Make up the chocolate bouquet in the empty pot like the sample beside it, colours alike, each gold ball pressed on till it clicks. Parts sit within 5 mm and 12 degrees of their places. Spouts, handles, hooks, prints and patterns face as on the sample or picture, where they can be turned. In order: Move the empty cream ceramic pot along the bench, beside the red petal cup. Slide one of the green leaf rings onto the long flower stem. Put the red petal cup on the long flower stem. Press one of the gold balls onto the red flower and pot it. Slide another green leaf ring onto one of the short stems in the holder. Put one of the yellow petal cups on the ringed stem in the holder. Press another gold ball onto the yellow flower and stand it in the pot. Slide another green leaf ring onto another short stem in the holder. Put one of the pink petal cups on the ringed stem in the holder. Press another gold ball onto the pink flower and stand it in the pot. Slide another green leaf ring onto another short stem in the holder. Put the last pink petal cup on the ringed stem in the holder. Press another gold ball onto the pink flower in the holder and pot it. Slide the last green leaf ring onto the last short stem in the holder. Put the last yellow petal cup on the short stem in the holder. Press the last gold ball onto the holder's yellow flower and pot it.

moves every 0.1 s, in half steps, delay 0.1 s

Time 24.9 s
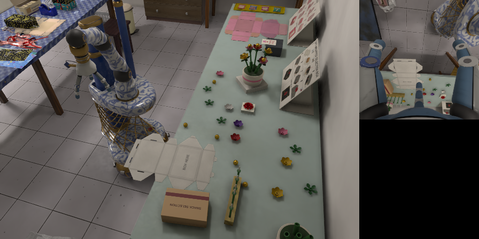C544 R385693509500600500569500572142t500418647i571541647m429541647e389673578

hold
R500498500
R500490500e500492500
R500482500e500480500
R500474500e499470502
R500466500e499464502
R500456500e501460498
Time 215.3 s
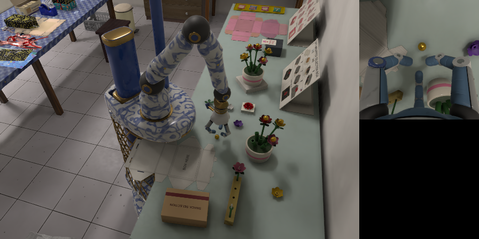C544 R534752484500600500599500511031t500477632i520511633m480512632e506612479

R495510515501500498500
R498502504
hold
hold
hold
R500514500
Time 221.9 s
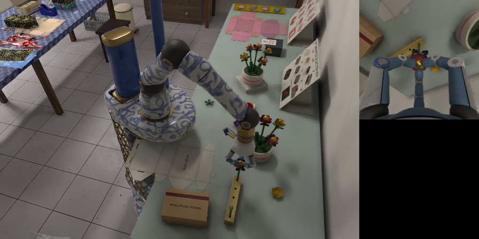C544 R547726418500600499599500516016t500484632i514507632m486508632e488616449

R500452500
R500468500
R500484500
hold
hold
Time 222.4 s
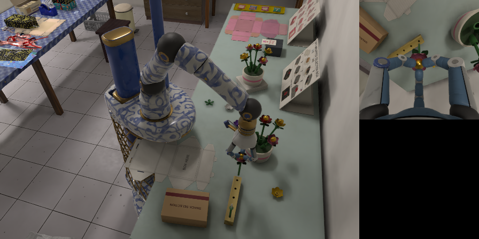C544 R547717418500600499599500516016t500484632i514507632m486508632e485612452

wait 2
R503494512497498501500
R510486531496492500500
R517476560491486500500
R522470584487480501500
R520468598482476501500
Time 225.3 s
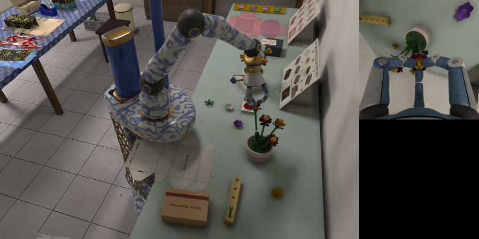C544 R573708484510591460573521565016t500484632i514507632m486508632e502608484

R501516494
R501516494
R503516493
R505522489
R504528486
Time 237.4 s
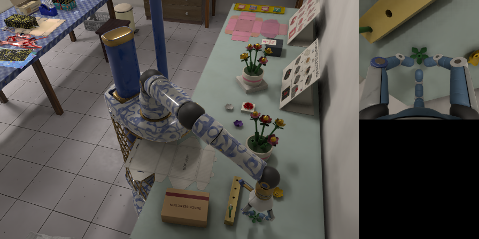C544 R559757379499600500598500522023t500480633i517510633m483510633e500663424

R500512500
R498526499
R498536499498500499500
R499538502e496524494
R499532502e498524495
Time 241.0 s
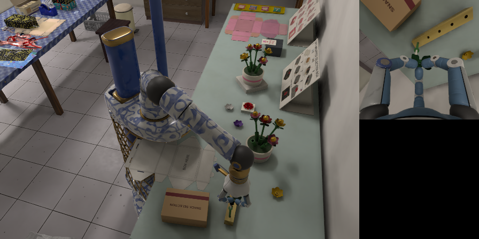C544 R533727377500600499598500522010t500488632i512507632m490506632e475635426

hold
R500500500i497499498
hold
R496510498501500498500
R495520498502500495500
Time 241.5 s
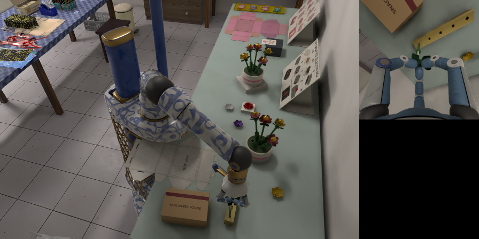C544 R533727377500600500598500521010t500487632i512507632m490506632e475635426

R495524498
R496522498502500496500
R498520499
R498518499
R502520501
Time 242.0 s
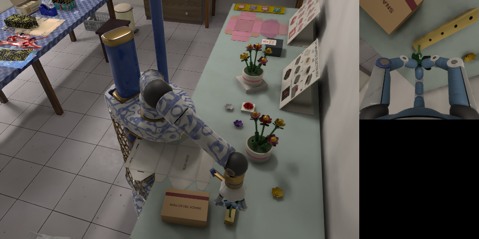C544 R532733376503600501598497521010t500487632i512507632m490506632e473638424

R505526502
R505528502
R504524502i498499499m502498498
R502512501t500501500i499500500m501499500
Rt500499500i501500500m499500500
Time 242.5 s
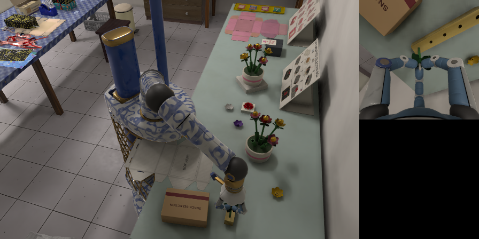C544 R532739377503600501598497521010t500487632i512507632m490506632e475641423

Rt500498500i501501500m499501500
Rt500497500i502501500m498502500
Rt500496500i503502500m495503500
hold
hold
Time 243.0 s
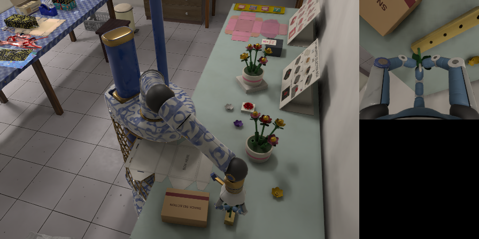C544 R533740377503600501598497521013t500485632i513508632m489507632e475641423

R500498500
R500486500
R502470501t500497500i502501500m497501500
R508454506500498500500t500491500i507504500m493504500
R519446511499494502500t500486501i512507500m488507500
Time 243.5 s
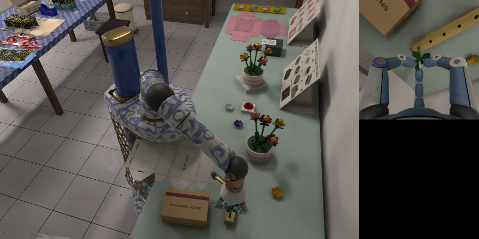C544 R533737377503600501598497521021t500482632i516509632m484509632e474639423

R540460522499488502500i510506501
R559484530500484500500
R573510537500480500500e544522500
R582526543499476502500e553532499
R584534546499474502500
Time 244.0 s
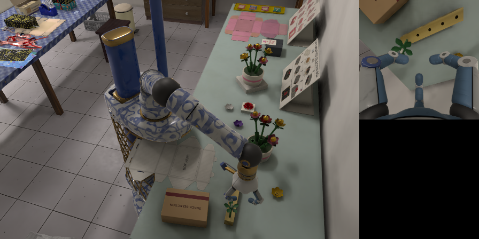C544 R545730383502600501594497533047t500468633i527516633m473516632e481638426

R583538545499476502500
R580544542498478499500
R580546542498476499500
R578548541498476499500
R578550541498478499500
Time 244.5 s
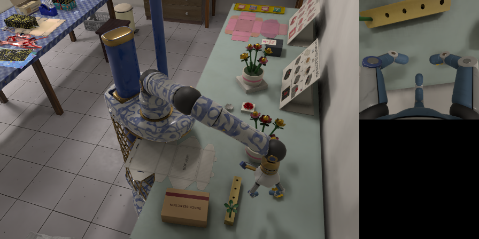C544 R567741394501600501585499553048t500468633i527516633m472516632e499650428

R574550540498480499500
R567548536497480501500
R550536526498486499500
R530522516498492499500
R514510508
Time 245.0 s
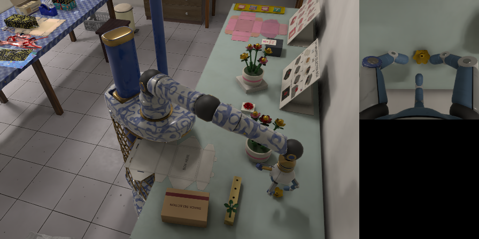C544 R585753404499600500573500568048t500468633i527516633m472516632e515665435

R503504503500498500500
R500498500
hold
R500502500
R500514500
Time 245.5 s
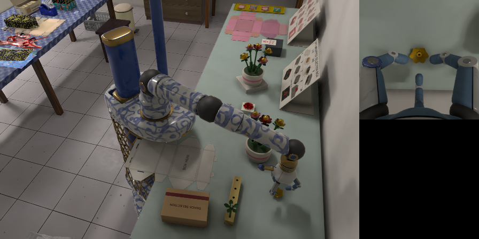C544 R587754404499600500572501569048t500468633i527516633m472516632e517667436

R501526498501500498500
R503534499
R501536498
R500532500
R500526500
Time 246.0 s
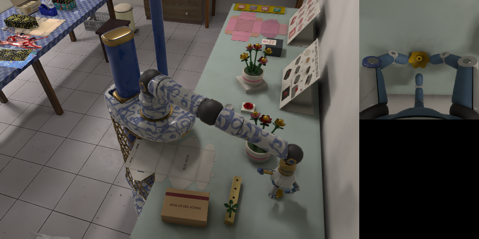C544 R588761404500600500572500569048t500468633i527516633m472516632e518672436

R500514500498500499500
hold
hold
Rt500502500i498499500m502498501
Rt500505500i496498500m504497501
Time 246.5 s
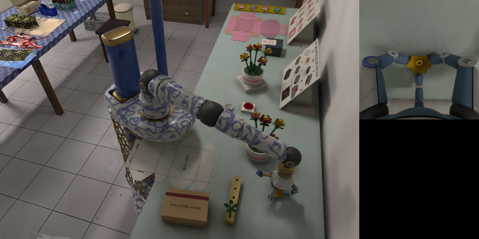C544 R588765404500600499572500569048t500468633i527516633m472516632e518673436

Rt500504500i495497500m504497500
Ri495497500m505497500
Rt500506500i495497500m505497500
Ri499499500m502499500
Rt500501499i498499498m503499498
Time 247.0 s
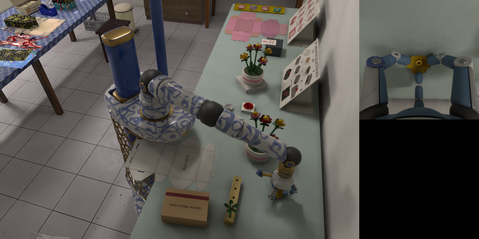C544 R587765404500600499572500569037t500473634i522513634m477513634e518673436

Rt500502498i495497497m505497497
R500500500
R498488499m505498498
R500472500
R500452500e492474494
R500434500
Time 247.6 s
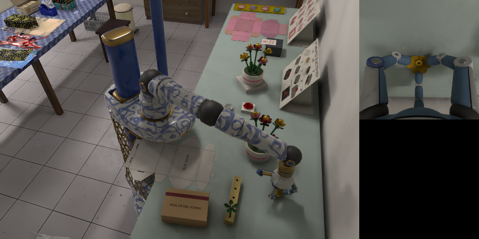C544 R587762404500600499572500569036t500473633i522513633m477513633e518671436

R500418500
R500408500
R500408500
R500414500
R500436500
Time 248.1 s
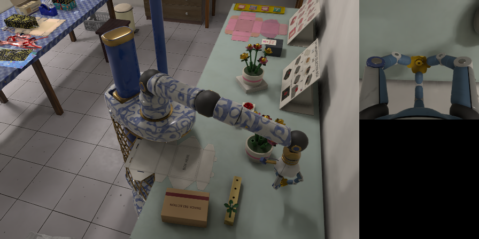C544 R588743404501600499572500569036t500473633i522513633m478513633e515659436

R500460500
R500482500
hold
hold
hold
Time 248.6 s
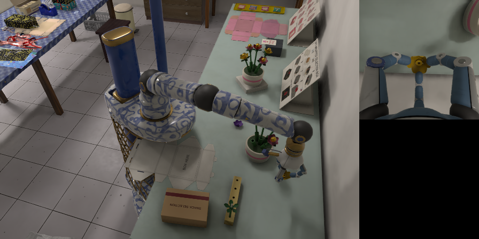C544 R588731404501600499572500569036t500473633i521513633m478513633e514655437

B499497500
B497490500
B495479500
B492469500
B490460500
B488454501
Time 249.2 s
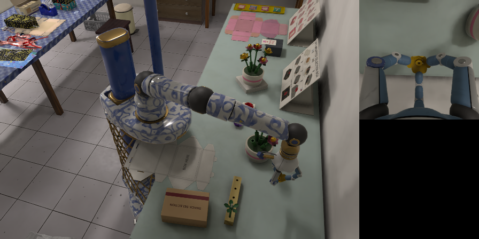C544 R580731400500600499572500569036t500473633i521513633m478513633e507655434

B488451501
B488452500
B488455500
Rt500503498i497498499m504498498 B489460501
B492467501
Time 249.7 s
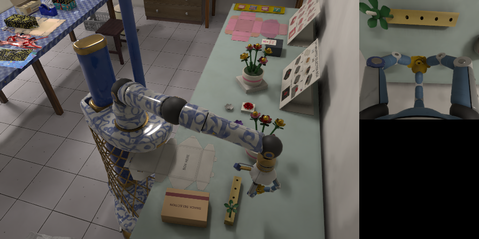C544 R557731389500600500572500569036t500473633i521513633m478513633e484655422

B494477500
B497488500
R501500503
hold
hold
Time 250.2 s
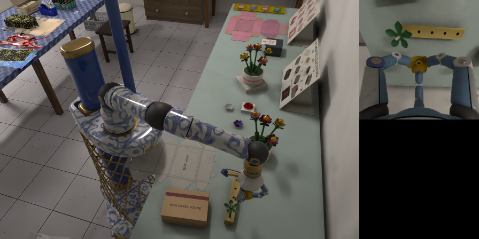C544 R548731384501600500572500570035t500474633i522513633m478513633e474655417

hold
R491492496500502500500
R483484490500506500500
R470474484500510500500
R459470479500514500500
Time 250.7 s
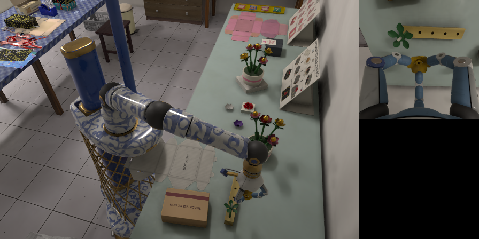C544 R547730383500600499573500569035t500474632i522513633m478513633e473653416

R452476474500516500500
R450486474502516501500
R461496478502514501500
R473500486502510501500
R485500494
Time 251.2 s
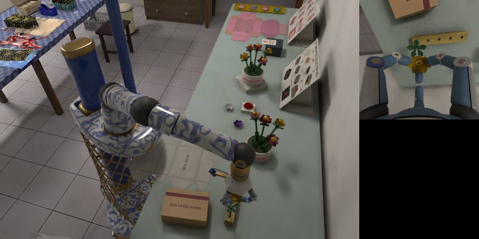C544 R535725377501600500582500558036t500474633i522513633m478513633e463645412

hold
hold
hold
hold
R501512503497506497500
R501524503494512493500
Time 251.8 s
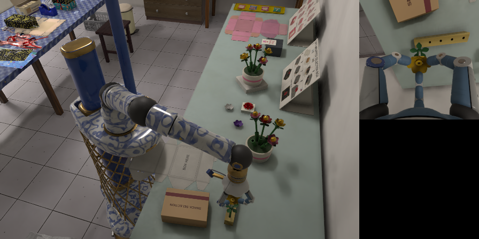C544 R533725376500600500583500556035t500474633i522513633m478513633e462644412

R499526502497510492500i496498497m503497498
R497524501498506495500
R497520501
R500518500500502500500
R500522500
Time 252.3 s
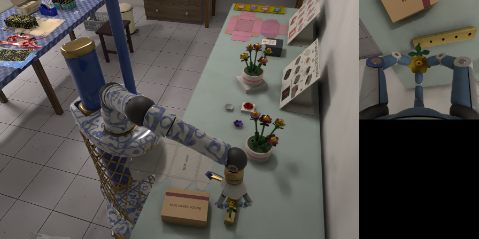C544 R533731377505600497586497550036t500473633i521513633m478512633e460643411

R500524500t500502499i498498499m503498499
R500516500t500501500i499499500m501499500
Rt500499500i501500500m499500500
Rt500498500i501501500m499501500
Rt500497500i502502500m498501500
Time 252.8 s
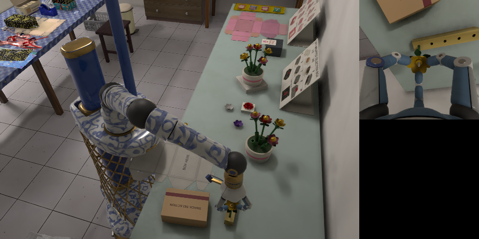C544 R533736377505600497587497550036t500473633i521513633m477512633e461645411

Rt500496500i505503500m495503500
hold
hold
R500496500
R500482500i501500500
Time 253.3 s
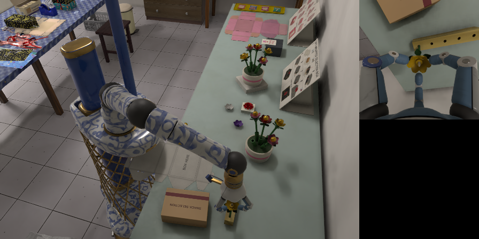C544 R533736377505600497587497550046t500469633i526516633m473515633e461645411

R498468505t500502500i498498500m502500500
R489464530t500504500i496497500m504499500
R481468557500498500500e472450514
R474474583t500504500i496497500m505497500e470442519
R470482598501498503500t500501500i499500500m501499499
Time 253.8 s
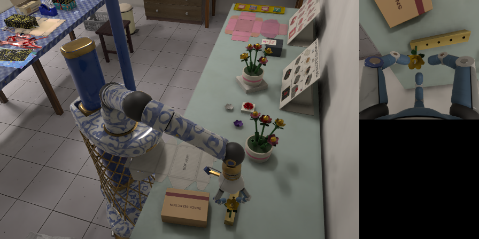C544 R532730381505600497587497550042t500471633i524514633m475515633e457638413

R466492605501498503500t500503499i497498498m504498498
R467500608502496501500t500502500i498499500m502499500
R467508608504496502500t500500499i499499500m501499500
R467514608t500502499i497498499m503498499
R467518608501498503500t500499500i499500500m501499500
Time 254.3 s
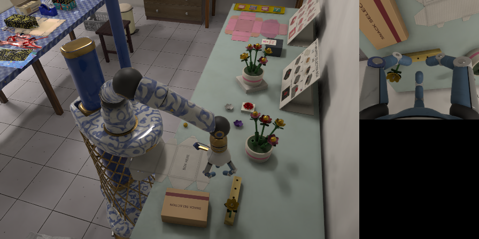C544 R524727407505600497585498552033t500475632i521512632m479512632e452622422

R465518607501498503500t500502500i497499499m503498499e502474534
R466518605503496503500t500501501i501501501m499500501e505478533
R467520604e512480538
R466520605502498501500m499501501e514482541
R466520605502498501500
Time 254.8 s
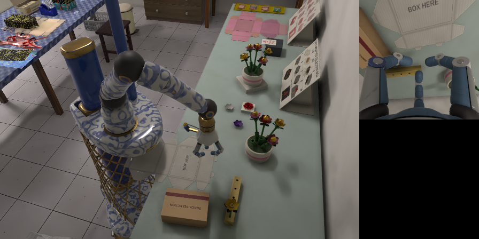C544 R515732439503600498584499554030t500476632i519511632m480511632e454615433

R467518604
R467518604501496503500
R466522605
R467524604504498502500
R468528602504498502500
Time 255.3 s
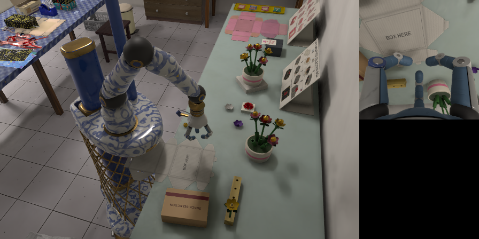C544 R506738468502600498583500556031t500476633i520512632m480512633e460611447

R468532602501496503500
R468538602
R470540598502498501500
R469540595502498501500e546526569
R471538590502498501500e540528568
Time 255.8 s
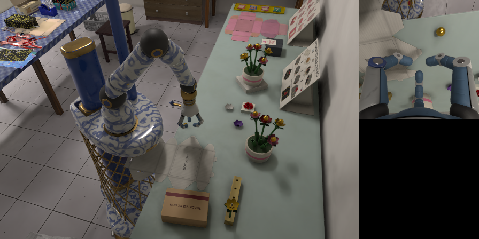C544 R499747495501600499582500558031t500476633i520512632m480512633e472614465

R478530569502498501500e527522558
R485520544
R494508519
R499502506
R500500500
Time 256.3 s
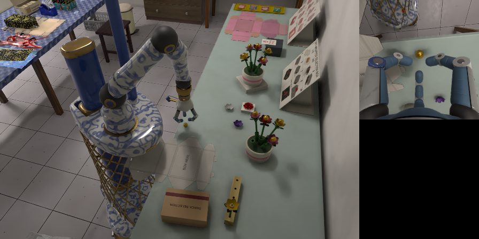C544 R494754511500600499581500559031t500476633i520512632m480512633e478619478

hold
R500502500
R500512500
R500526500
R498534499502500501500
R498536499
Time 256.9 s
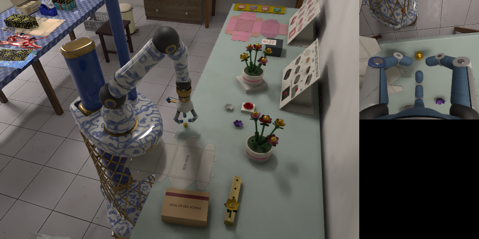C544 R494757511500600499581500559031t500476633i520512632m480512633e480621480

R499532497
R501526498
R500514500
hold
hold
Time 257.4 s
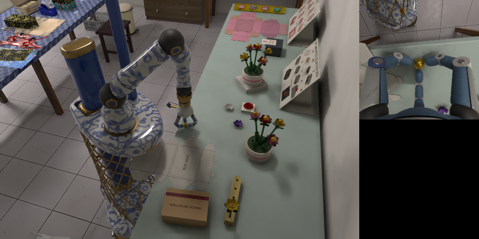C544 R494765511500600500581500559031t500476633i520512632m480512633e484626485

Rt500503500i498499500m502498500
Rt500505500i496497500m504497500
Rt500505500m504497500
Rt500504500i496497500m505498500
Rt500503500i496498500m505498500
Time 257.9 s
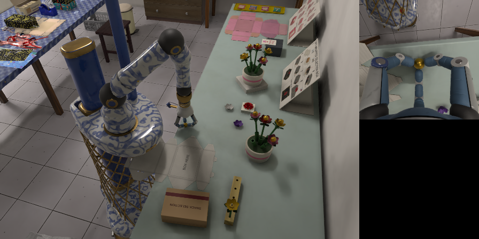C544 R494765511500600500581500559025t500480633i518510633m482510633e484625485

Rt500504500i496498500m505498500
Rt500504500i496498500m505497500
Rt500502498i496498497m504497497
R500498500t500502497i495497496m505497495
R500486500
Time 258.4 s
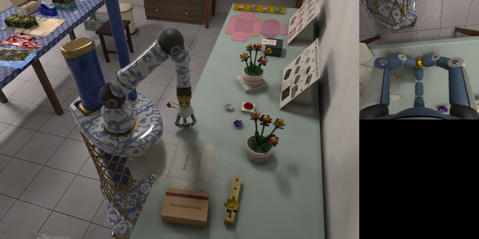C544 R494764511500600500581500559016t500484633i514508633m487508634e484625485

R502468495t500503498
R509452471i494497497m506498497
R515446446t500504498i494497496
R523448423t500505497i493496495m507497496
R529450410500502500500i492496495m508496495
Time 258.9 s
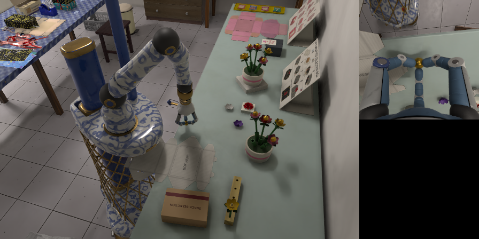C544 R495757507500600500581500559016t500483632i514508633m487507632e479619474

R530452404t500506496i492495494m509496494
R530454402i491495493
R531458400500502500500t500507496i490494493m510495493
R532462398i489494492
R533466396t500508495m511494492e459500436
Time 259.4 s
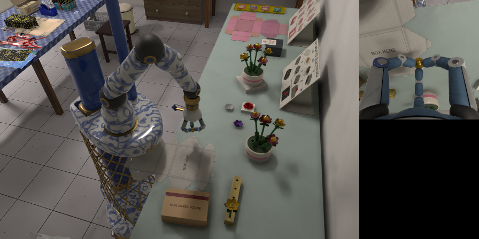C544 R503743480500600501582499558016t500483632i514508633m487507633e465613452

R533470396497502501500i488493491m512494491e465504441
R533472396
R533474396500502500500t500509494i487492490m513493490
R534476395500502500500
R534478395498502499500t500510493i486491489m515493489
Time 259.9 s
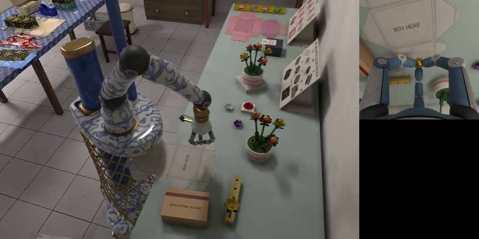C544 R511734452500600501582500557016t500484632i514508632m487507633e456614436

R534478395498502499500t500511493i485491488m515492488
R534478395
R534478395498502499500t500512492i484490487m516492487
R534476395498504499500i483490486m517491487
R534478395t500513491i482490485m518491486e501536463
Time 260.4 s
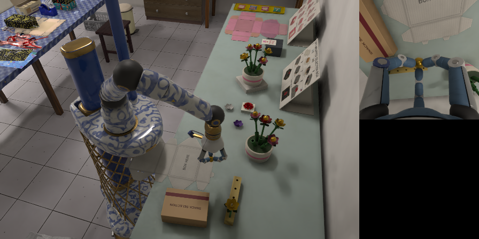C544 R519728423500600501583500555016t500484632i514508632m487507632e452620425

R534480395e508542462
R534486395498502499500t500514490i481489484m519490484e515546465
R534494395
R534502395498502499500t500515490i480488483m520489483
R532508403
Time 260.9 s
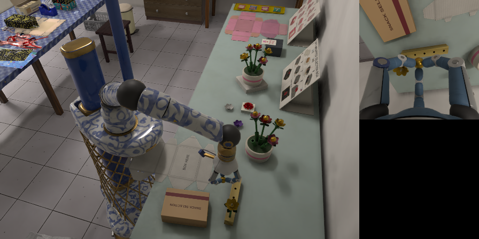C544 R528724394500600501584500554016t500484632i514508632m487507633e455632415

R524510425
R517510453
R508506477
hold
R502498501498502499500
